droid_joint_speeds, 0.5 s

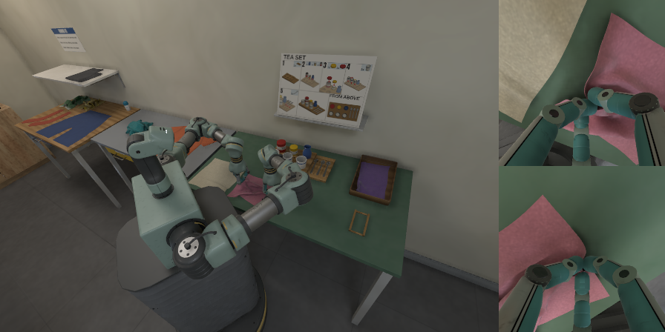R joints 96 0 -104 87 -115 97 7, 464 64 43, 2 -8 -100, -65 -76 5, 4, tips 0 -6 147, 6 6 148, -13 8 144. L joints 83 55 -90 133 -131 111 42, 359 246 43, -3 3 -100, 100 1 -3, 11, tips 0 16 144, -9 6 140, -11 -7 143. Torso joints 273. Base. Camera 104 -582 892, 27 70 -66, 88 -46 -13

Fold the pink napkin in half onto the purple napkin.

[0.07, 0.02, 0.04, 0.02, 0.05, 0.04, -0.01, 1.00, 0.000, 0.000, 0.000, 0.000, 0.000, 0.000, 0.000, 0.000, 0.000, 0.09, 0.00, 0.04, 0.01, 0.08, 0.07, -0.05, 0.95, 0.000, 0.000, 0.000, 0.000, 0.000, 0.000, 0.000, 0.000, 0.000, 0.000, 0.000, 0.000, 0.000]
